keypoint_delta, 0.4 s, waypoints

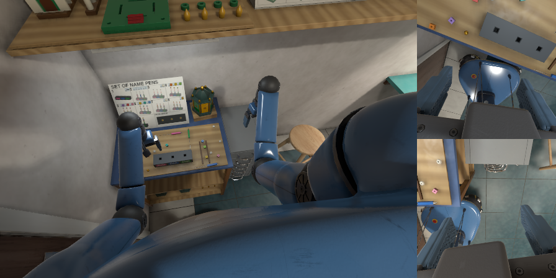R 227 701 505, 0 100 0, 94 0 35, 94. L -273 725 355, 0 100 0, 94 0 35, 94. Base. Camera 974, 0 87 50, 100 0 0

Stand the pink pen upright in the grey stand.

R500500500 L500500500 B559498414
